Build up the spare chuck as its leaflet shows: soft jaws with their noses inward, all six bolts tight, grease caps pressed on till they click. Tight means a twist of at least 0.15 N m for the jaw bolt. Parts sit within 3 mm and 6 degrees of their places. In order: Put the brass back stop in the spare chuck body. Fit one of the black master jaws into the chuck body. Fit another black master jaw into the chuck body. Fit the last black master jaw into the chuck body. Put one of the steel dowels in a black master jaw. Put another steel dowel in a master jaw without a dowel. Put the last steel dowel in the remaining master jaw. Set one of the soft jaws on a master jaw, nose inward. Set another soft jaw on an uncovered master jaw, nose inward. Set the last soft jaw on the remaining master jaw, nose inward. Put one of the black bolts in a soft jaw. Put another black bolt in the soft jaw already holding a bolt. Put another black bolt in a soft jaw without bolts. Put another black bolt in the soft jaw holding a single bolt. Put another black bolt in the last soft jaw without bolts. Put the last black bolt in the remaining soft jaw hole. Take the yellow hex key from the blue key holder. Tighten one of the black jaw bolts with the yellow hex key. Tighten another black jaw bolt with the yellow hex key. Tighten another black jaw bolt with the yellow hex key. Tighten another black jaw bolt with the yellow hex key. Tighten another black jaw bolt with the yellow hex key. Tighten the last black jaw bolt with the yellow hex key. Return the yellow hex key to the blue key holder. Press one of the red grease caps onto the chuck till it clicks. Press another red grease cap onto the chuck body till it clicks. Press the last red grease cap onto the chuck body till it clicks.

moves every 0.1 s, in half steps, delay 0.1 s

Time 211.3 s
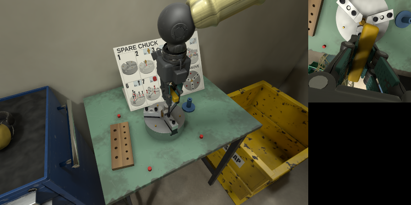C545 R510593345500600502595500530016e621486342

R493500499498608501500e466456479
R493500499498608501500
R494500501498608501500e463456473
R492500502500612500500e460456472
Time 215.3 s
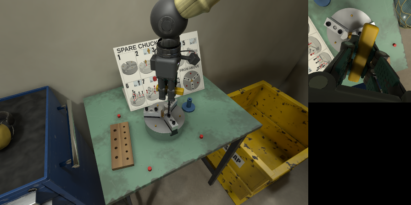C545 R508591347502600499482499402016e599458323

R501500493502384499500
R501500493500386500500e545554541
R503500492499386498500
R505498496502388499500e542554533
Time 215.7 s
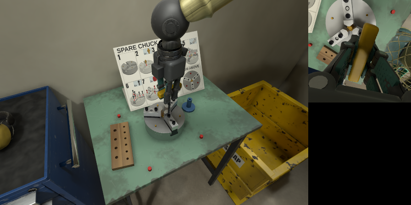C545 R509591346502600501564499423016e609469332

R505500497502390499500
R505500497500392500500
R505498497500394500500e533546522
R506500499502394499500
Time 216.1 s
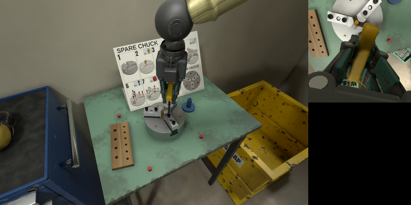C545 R510591345500600501600500495016e618480339

R505500502502406499500e526542519
R503500501499444498500
R500500500500480500500
hold
